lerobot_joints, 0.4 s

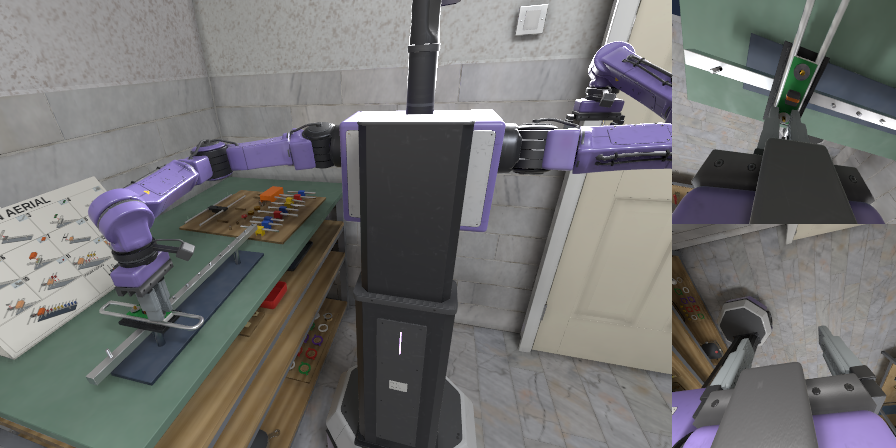R joints 77 105 129 122 -16 -143 78, 322 -442 1066, 0 0 -100, 0 -100 0, 94. L joints 104 106 -104 89 130 -110 -60, -367 459 891, 0 0 -100, 99 15 0, 16. Torso joints 703. Base. Camera -732 -41 1315, 85 28 -45, 28 -96 -5
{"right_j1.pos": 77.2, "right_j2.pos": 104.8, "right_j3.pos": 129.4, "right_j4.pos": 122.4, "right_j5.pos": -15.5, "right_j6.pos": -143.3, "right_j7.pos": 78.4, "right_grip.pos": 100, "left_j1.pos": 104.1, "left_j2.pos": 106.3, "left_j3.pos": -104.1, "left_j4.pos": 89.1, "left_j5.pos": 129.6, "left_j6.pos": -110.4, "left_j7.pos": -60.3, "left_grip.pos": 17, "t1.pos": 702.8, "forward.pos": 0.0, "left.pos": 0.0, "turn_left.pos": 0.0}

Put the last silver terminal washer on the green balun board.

{"right_j1.pos": 77.1, "right_j2.pos": 104.8, "right_j3.pos": 129.5, "right_j4.pos": 122.4, "right_j5.pos": -15.4, "right_j6.pos": -143.4, "right_j7.pos": 78.5, "right_grip.pos": 100, "left_j1.pos": 104.3, "left_j2.pos": 105.9, "left_j3.pos": -104.3, "left_j4.pos": 89.4, "left_j5.pos": 129.1, "left_j6.pos": -109.8, "left_j7.pos": -60.5, "left_grip.pos": 30, "t1.pos": 702.8, "forward.pos": 0.0, "left.pos": 0.0, "turn_left.pos": 0.0}
